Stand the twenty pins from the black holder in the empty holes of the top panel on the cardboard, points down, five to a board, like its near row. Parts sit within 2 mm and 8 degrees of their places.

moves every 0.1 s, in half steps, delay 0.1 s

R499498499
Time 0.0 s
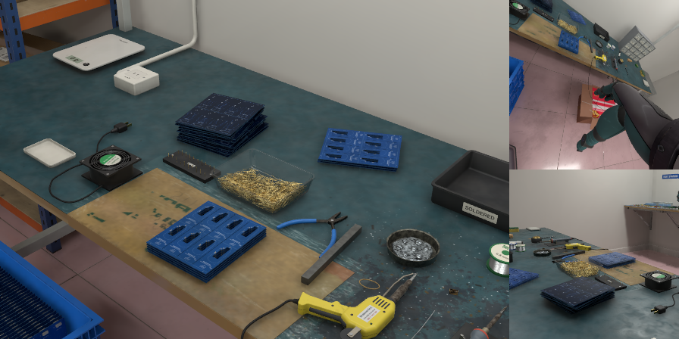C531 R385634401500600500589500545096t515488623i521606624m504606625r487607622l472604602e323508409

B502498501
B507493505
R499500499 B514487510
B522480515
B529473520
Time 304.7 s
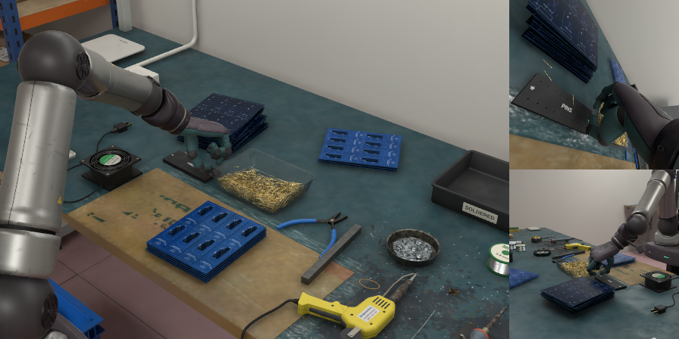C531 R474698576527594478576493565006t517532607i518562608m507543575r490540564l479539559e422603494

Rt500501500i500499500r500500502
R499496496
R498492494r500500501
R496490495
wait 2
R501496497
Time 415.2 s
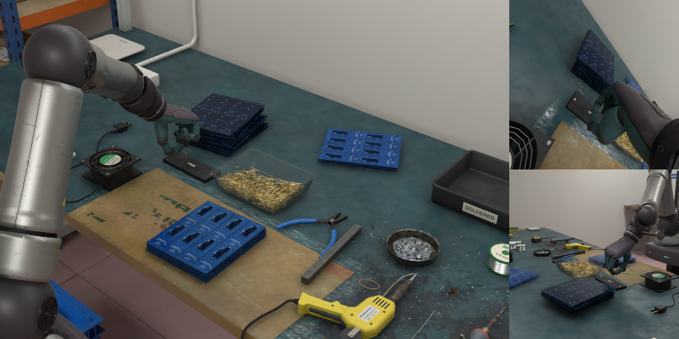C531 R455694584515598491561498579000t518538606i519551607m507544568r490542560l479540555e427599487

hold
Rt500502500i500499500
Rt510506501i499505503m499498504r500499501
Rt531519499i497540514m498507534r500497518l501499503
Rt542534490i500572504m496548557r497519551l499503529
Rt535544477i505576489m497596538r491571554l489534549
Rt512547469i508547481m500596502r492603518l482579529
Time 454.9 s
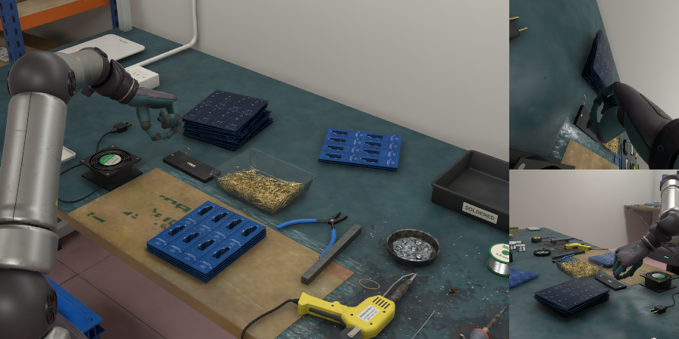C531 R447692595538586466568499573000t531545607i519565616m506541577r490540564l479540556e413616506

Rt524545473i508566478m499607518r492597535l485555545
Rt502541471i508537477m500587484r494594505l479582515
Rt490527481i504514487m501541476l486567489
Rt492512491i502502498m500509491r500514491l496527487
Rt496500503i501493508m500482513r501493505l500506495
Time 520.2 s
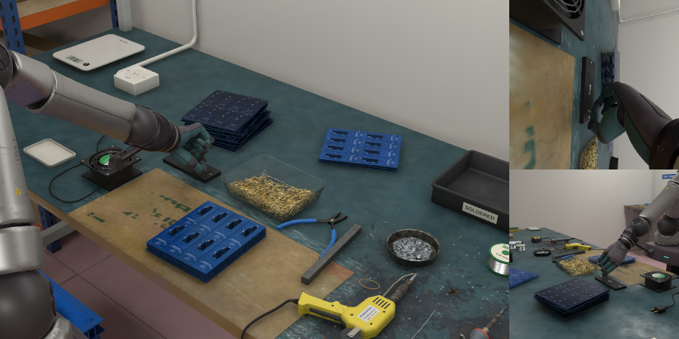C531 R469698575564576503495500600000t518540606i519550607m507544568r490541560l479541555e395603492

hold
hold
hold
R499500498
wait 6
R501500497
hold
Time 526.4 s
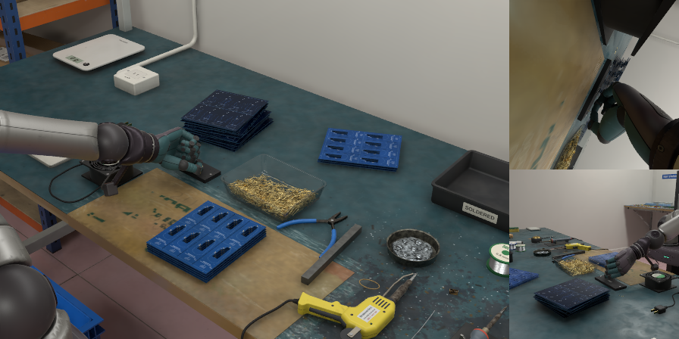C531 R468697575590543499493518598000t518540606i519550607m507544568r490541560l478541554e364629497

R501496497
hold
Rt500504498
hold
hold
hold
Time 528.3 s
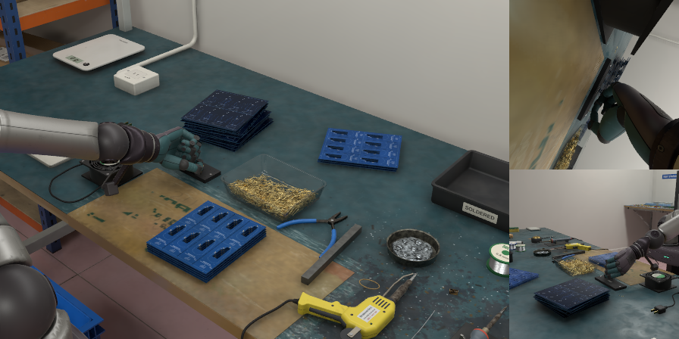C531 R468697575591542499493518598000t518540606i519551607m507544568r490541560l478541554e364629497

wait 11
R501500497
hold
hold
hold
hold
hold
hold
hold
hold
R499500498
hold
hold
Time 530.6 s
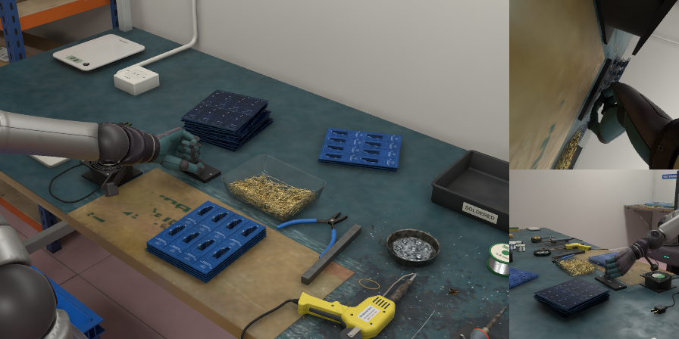C531 R468697575591542499493518598000t518540606i519551607m507544568r490541560l478541554e364629497

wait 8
R499500498
hold
hold
hold
hold
hold
hold
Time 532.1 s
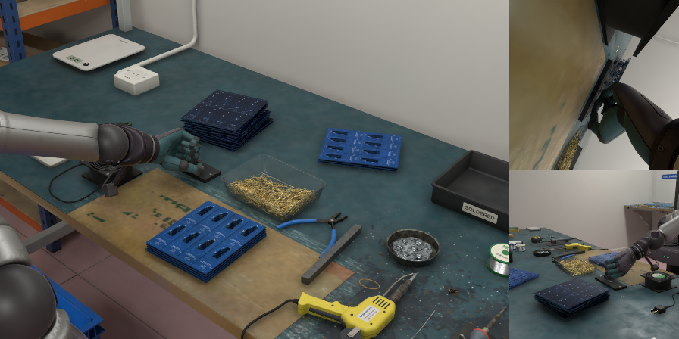C531 R468698575591542499493518598000t517540606i519551607m507544567r490541560l478541554e364630497

hold
Rm500500499r500501499l500500499
Rt500503499i500498499r500501498
Rt500502499r500501499
Ri500499499l501500500
Rm500500501r500500501l501500501
hold
Rr500499501
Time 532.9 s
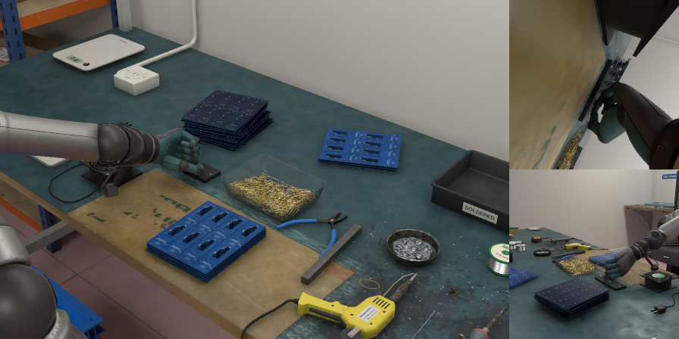C531 R468698575591542499493518598000t517541606i519551607m507544568r490541560l479541554e364630497

hold
hold
R499498496
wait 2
Rm500500501
Rr500500501l500499501
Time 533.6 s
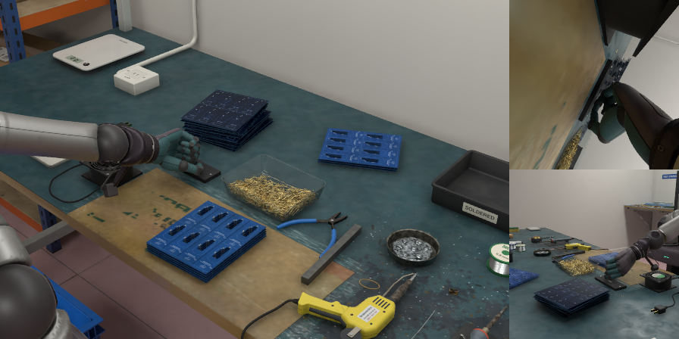C531 R468698574591542499493518598000t517541606i519551608m507544568r490541561l478540555e364630497

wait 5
Rt500501499m499500501
Rr500500501
Rm500500502l501500501
hold
hold
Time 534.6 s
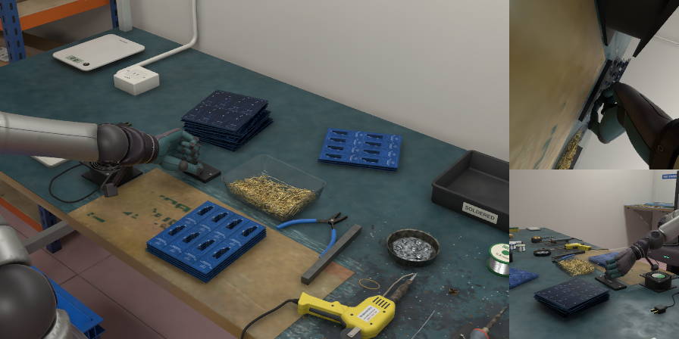C531 R468698574591542499493518598000t517541606i519551607m507543570r490541562l479540556e364630497

R499500496r500500501
hold
Rt500501500
hold
Rl500500501
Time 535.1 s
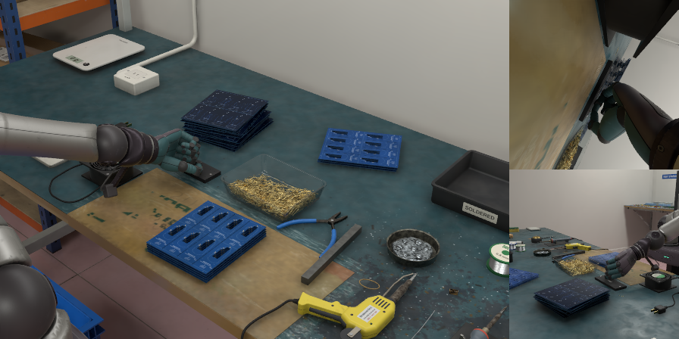C531 R468698574591542499493517598000t517541606i519551608m507543570r490541563l479540556e364630497

hold
hold
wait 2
R499498496
hold
hold
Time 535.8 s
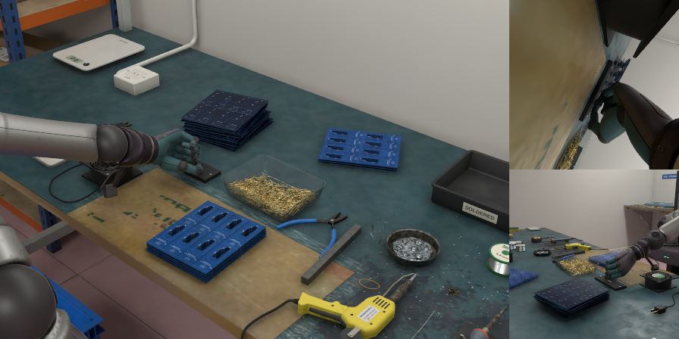C531 R468698574591542499493518598000t517541606i519552608m507543570r490541563l479540557e363630497

hold
hold
hold
Ri500499499
hold
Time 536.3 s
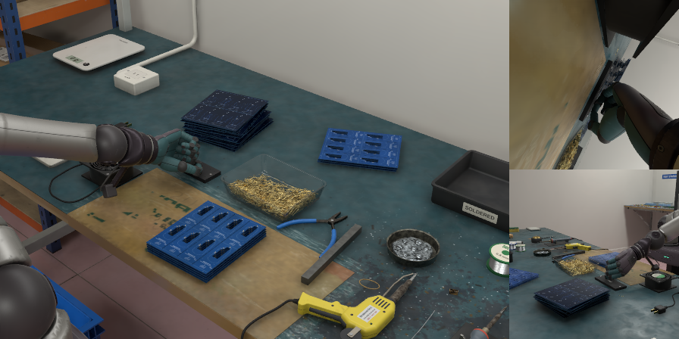C531 R468698574591542499493518598000t517540607i519552608m507544570r490541563l479540557e363630497

hold
R499498496
hold
hold
hold
hold
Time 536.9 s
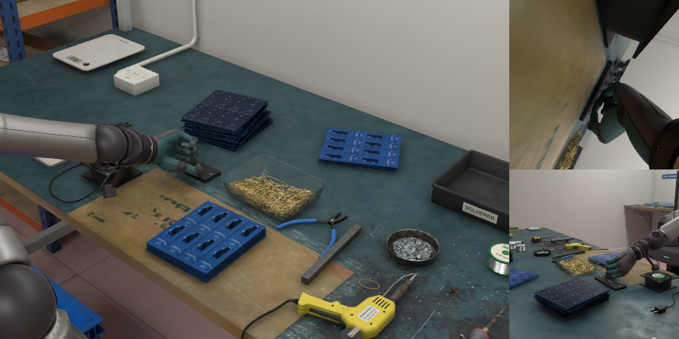C531 R468698574591542499493517598000t517540607i519552608m507544570r490541563l479540557e363630497

hold
hold
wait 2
Rt500500499m500500501
Rt501497500i500503500m499500502r500499501l500500501
Rt500494500i499507500r500500502l500500502
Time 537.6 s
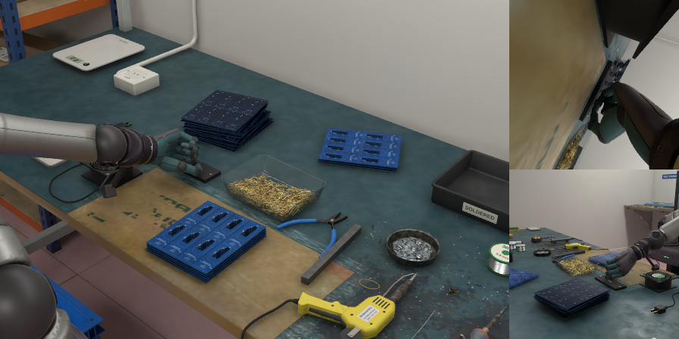C531 R468698574591542499493518598000t517540606i519552608m507543571r490541563l479540557e363630497

Rt500494501i499508500m500500502
Rt500496500i499506500m500500502r500500502
hold
hold
hold
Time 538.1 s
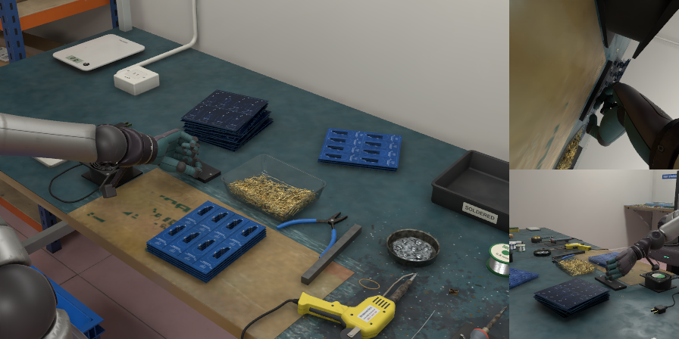C531 R468698574591542499493518598004t518534606i518561608m506544574r490541566l479540559e363630497

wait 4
R499496498
R499492498
R501490497502508506500
R502490499506520515500
R502490499509530522500
R500488500510536526500
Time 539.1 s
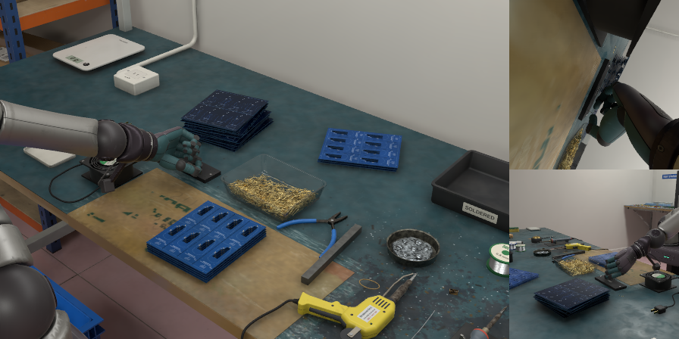C531 R468697574587549492501515599004t518534606i518561608m506544574r490541566l479540559e374617496

R500490500511538528500
R500492500513538527500
R501494497515538527500
R501494497515536527500
R503494497516536526500
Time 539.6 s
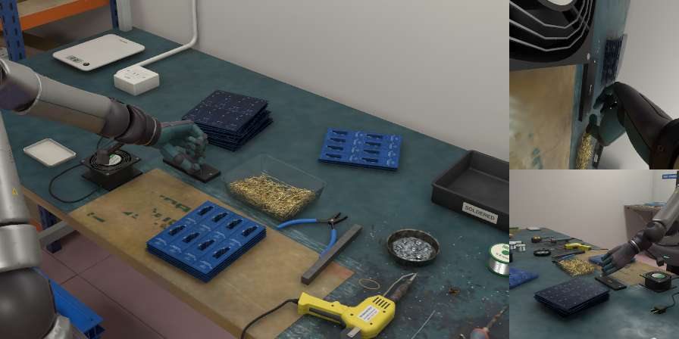C531 R467696573571566475527508596004t518534606i518561608m506544574r490541566l479540559e391607495

R503496497518536523500
R503496497519536523500
R503496497521536522500
R503496497521534522500
R503498497522534519500
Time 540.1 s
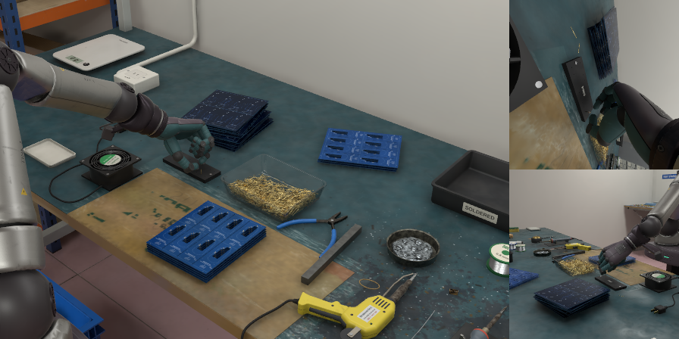C531 R467696573550581469551502586004t518534606i518561608m506544574r490541566l479540559e397606495

R501498497524534519500
R503498497524534517500
R503498497525534516500
R503500497527534513500
R502500495521528511500
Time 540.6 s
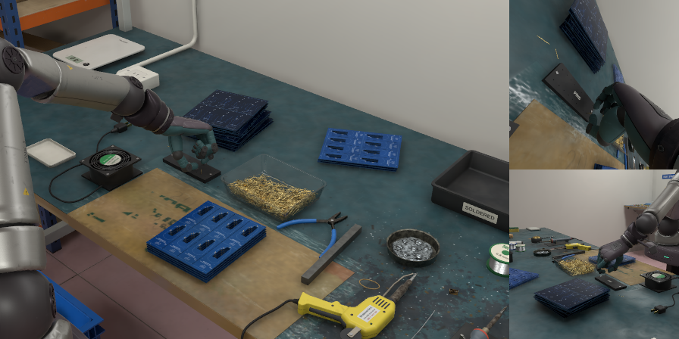C531 R467697573531592475571495570004t518534606i518561608m506544574r490541566l479540559e398606495

R500500496513516506500
hold
hold
R499498498
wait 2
R501504497
R501510497
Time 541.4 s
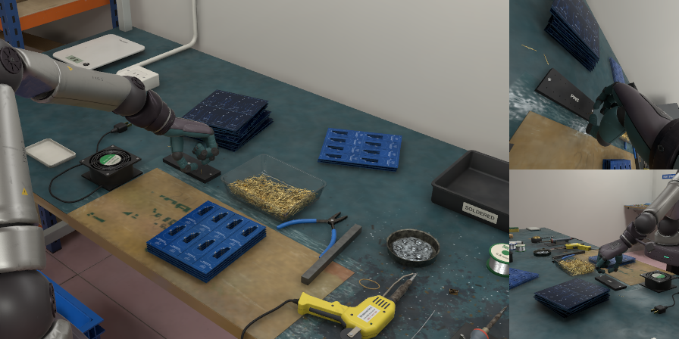C531 R467697573528594478576493565004t518534606i518561608m506544574r490541566l479540559e397606495

hold
hold
hold
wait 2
Rt500505500i501495500
hold
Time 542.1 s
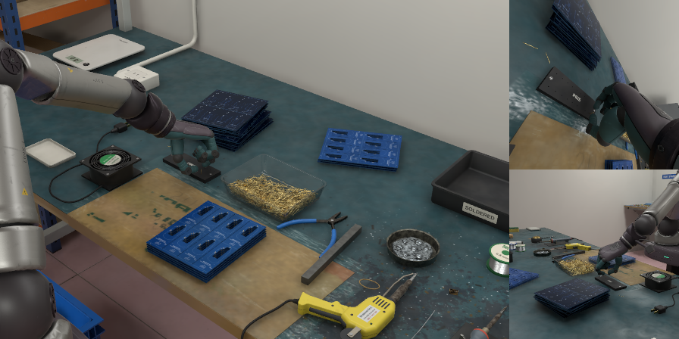C531 R467698573528594478576493565002t518534606i518560608m506544574r490541566l479540559e397607496

Ri500495500
Ri500495500
Ri500495500
Rt500497500i500499500
Rt500502498i501496498m500500499r500500499
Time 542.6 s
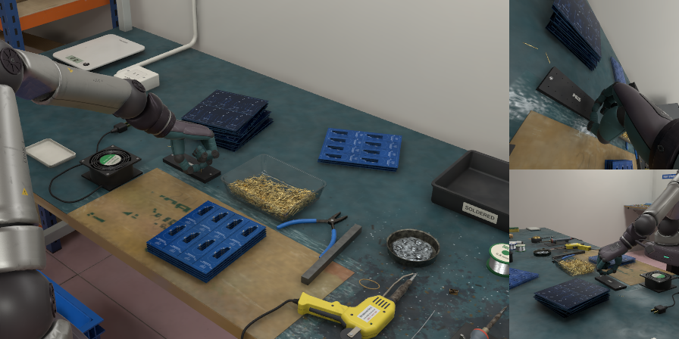C531 R467698573528594478576493565000t518538606i519553608m506543574r490541566l479540559e397607496

Rt501509495i502491494m500500497r500500497l500500498
Rt502515492i503486491
Rt502514492m500500497r500500497l501500497
Ri503488492m500500497r500500497
Rt502514492i503487492m500500497l501501498
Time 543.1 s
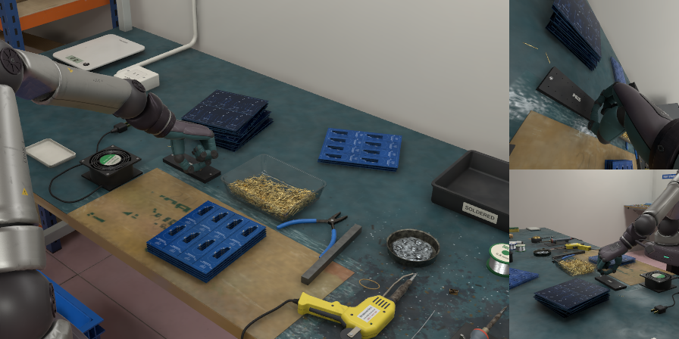C531 R467698573528594478576493565000t518540605i519550606m506543570r491540562l479540556e397607496

Rm500500497r499500497l500500498
Rt502515491m500500497l500500498
R501496497i503487491m500500497r500500497l500500498
R501494497m500500497r500501497l500501498
R501492497l500501498
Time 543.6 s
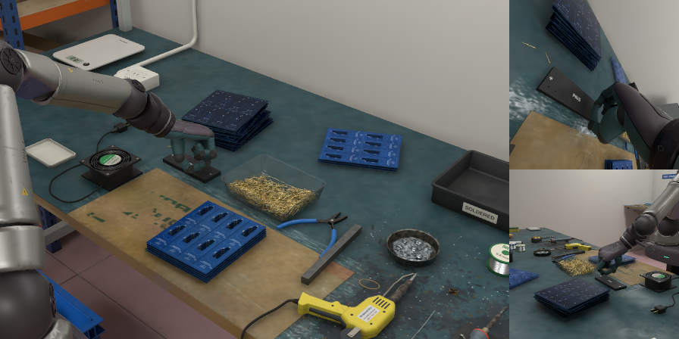C531 R467698573528594478576493565000t517540606i519550607m506544565r490541558l479540553e397606496

Rm500501498l500501498
Rr500501499
Rm500501499l500501499
Rr500502499
hold
Rt502514492i502489492m500501499r499501499l500500499
Rt502508495i502493495m500501497r499501498l500501498
Rt501506495i501495496m500500499r500500499l500500499
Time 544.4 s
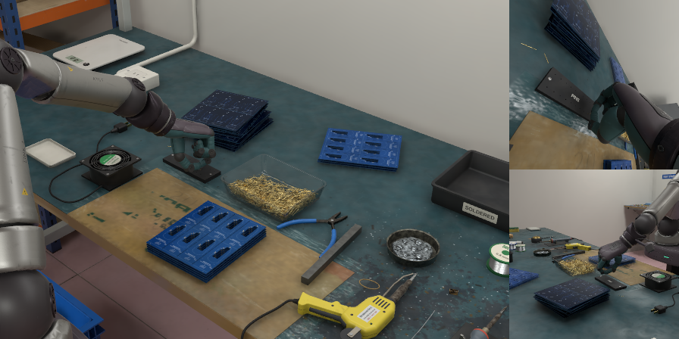C531 R467698573528594478576493565000t517540606i519550607m506546562r490543555l478542550e397606496

Rt500500498i500502499m500500502r500499502l500500502
Rt500493500i499510500m500499508r500498506l501497508
Rt500491502i499513502m500498508r500498507l501497506
Rt500493501m500499506l501499504
Ri499504501m500500506l500500502
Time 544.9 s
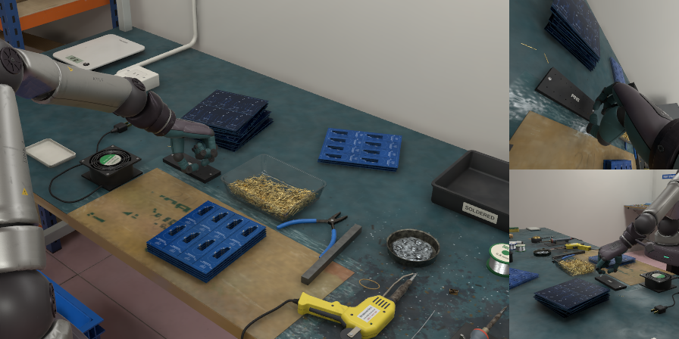C531 R467698573528594478576493565006t517532606i518562608m506544569r490541561l478540556e397606496

Rm500500505r500500502
Rr500500502l500500502
R499496496i500499500r500500502
R498496494t500501501r500500502
R496496495r500500502l501500501
R498498494
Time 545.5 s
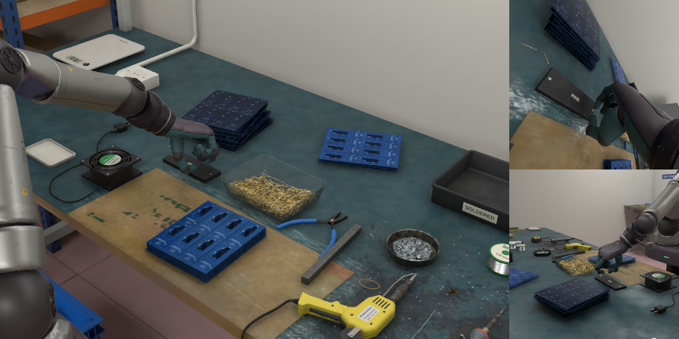C531 R467697572528594478576493565006t517532606i518562608m507544574r490541565l478540559e397606495

R499498496r500499501
Rl500499501
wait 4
R502504499
R504508500
hold
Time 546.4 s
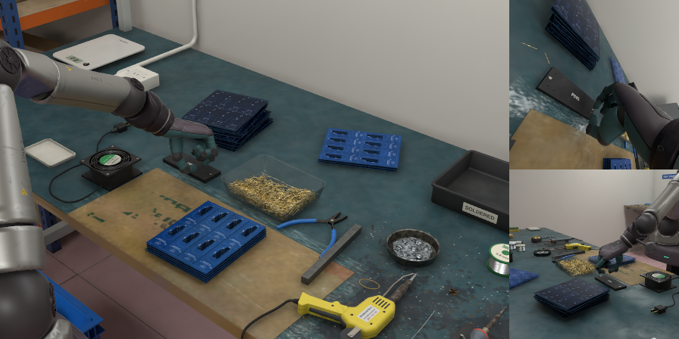C531 R466698572528594478576493565005t517533607i518562608m507544574r490540566l478539560e397606496

hold
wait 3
Rt500504500i500496500
hold
Ri500496500
Ri500495500
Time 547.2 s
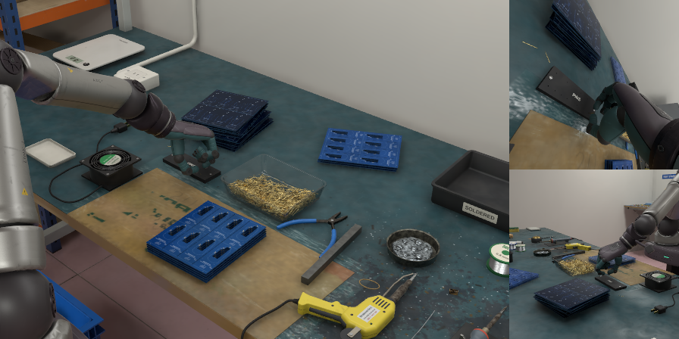C531 R467698573528594478576493565000t517536607i518559608m507544574r490540566l478539560e397606496

Rt500501500
Rt500496499i501495499
Rt500499499i500499499l501500499
Rt501505496i501495496m500500498r500501498l501501498
Rt500504500i500498500m499500500r500501500l501500500
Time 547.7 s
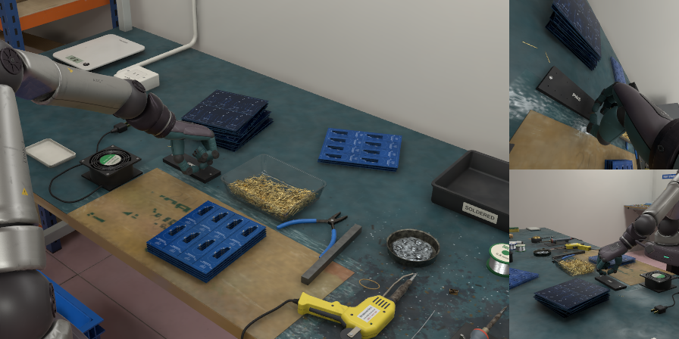C531 R467698573528594478576493565000t517535606i519554608m507544574r490540566l479539560e397606496

Rt500503501m500500501
Rt500502502r500500501l500500501
Rt500504501
Rt500501499i500499499
Rt501506496i502493496m500500498r500500498l500500498
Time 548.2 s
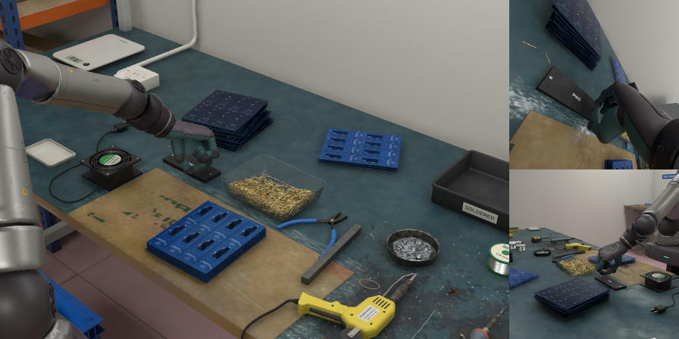C531 R467698573528594478576493565000t518541607i519553608m507543574r490540566l479539560e397606496

Rt501507495i502491495m500500497r500500497
Rt501508495i501491495m500500497l500500497
Rt501509495i501491494m500500497r500500497
Rt501510494i501490493m500500497r500500497l501501498
Ri501490493m500500497r500500497l501501498
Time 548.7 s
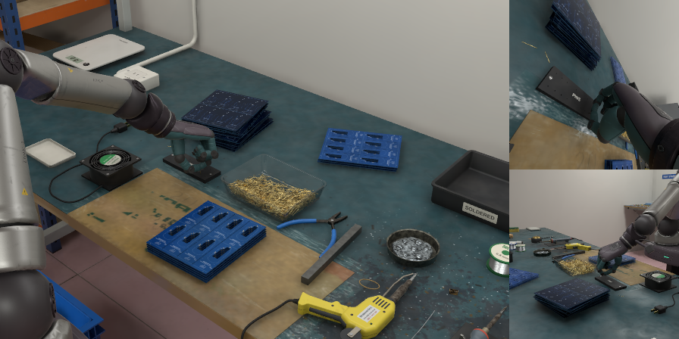C531 R467698573528594478576493565000t518541606i520551608m507543570r490540562l479539557e397606496

Rt502511493i502489493m500500497l500501498
Rt502512493i502488492m500500497r500501498l500500498
hold
Rt502513492i503487491m500501498r500501498l500501498
hold
